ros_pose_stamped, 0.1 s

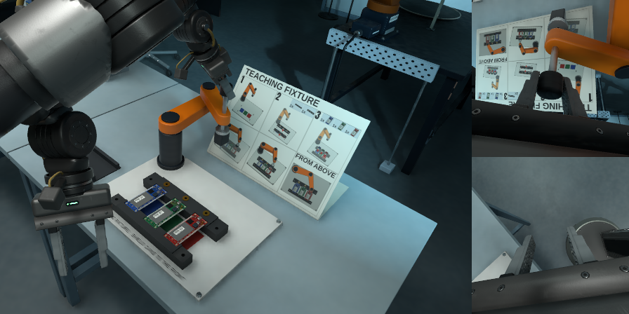R 307 -164 219, -3 -50 -87, -100 6 0, 50. L 717 238 263, 50 1 -87, -3 100 0, 33. Base. Camera 338 -586 758, 36 70 -62, 92 -39 10
right_pose: {position: {x: 0.3071, y: -0.1645, z: 0.2189}, orientation: {x: 0.661, y: -0.704, z: 0.177, w: 0.190}}
right_gripper: {position: 0.0499}
left_pose: {position: {x: 0.7174, y: 0.2382, z: 0.2632}, orientation: {x: -0.014, y: 0.966, z: 0.003, w: 0.259}}
left_gripper: {position: 0.0335}
base: {forward: 0.0000, left: 0.0000, turn_left: 0.000}

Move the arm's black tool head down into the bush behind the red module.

right_pose: {position: {x: 0.3071, y: -0.1647, z: 0.2189}, orientation: {x: 0.661, y: -0.704, z: 0.177, w: 0.190}}
left_pose: {position: {x: 0.7093, y: 0.2249, z: 0.2630}, orientation: {x: 0.032, y: 0.965, z: -0.010, w: 0.259}}
left_gripper: {position: 0.0198}
